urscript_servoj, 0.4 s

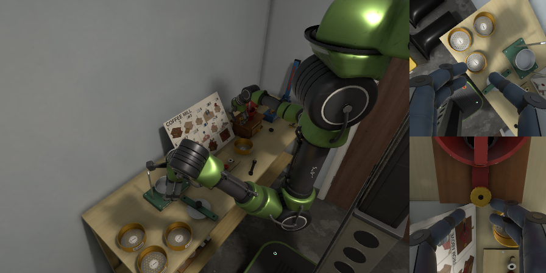R joints 11 14 76 5 -50 159, 620 -338 924, 2 -15 -99, -100 -9 -1, 34, tips 0 -26 146, 12 26 147, -12 23 146. L joints 42 -5 138 45 -104 115, 401 397 1156, 26 15 -95, 75 -65 10, 30, tips 0 24 146, 12 -23 147, -12 -23 147. Torso joints 791. Base. Camera -13 707 1765, 51 -59 -62, -76 -65 -1
servoj([0.1908, 0.2496, 1.3324, 0.0842, -0.8659, 2.7757]) # right
rq_move(187) # right
set_thumb([0.000, -0.026, 0.146]) # right
set_index([0.012, 0.026, 0.147]) # right
set_middle([-0.012, 0.023, 0.146]) # right
servoj([0.7364, -0.0877, 2.4117, 0.7824, -1.8080, 2.0006]) # left
rq_move(194) # left
set_thumb([0.000, 0.024, 0.146]) # left
set_index([0.012, -0.023, 0.147]) # left
set_middle([-0.012, -0.023, 0.147]) # left
set_torso([0.791])
set_base([0.000, 0.000, 0.0000])

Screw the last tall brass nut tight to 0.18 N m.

servoj([0.2393, 0.2607, 1.3287, 0.1250, -0.8783, 2.7150]) # right
set_index([0.012, 0.024, 0.147]) # right
set_middle([-0.012, 0.025, 0.147]) # right
servoj([0.7385, -0.0875, 2.4111, 0.7842, -1.8088, 1.9997]) # left
set_thumb([0.000, 0.025, 0.146]) # left
set_index([0.012, -0.023, 0.146]) # left
set_base([0.000, 0.000, -0.0003])
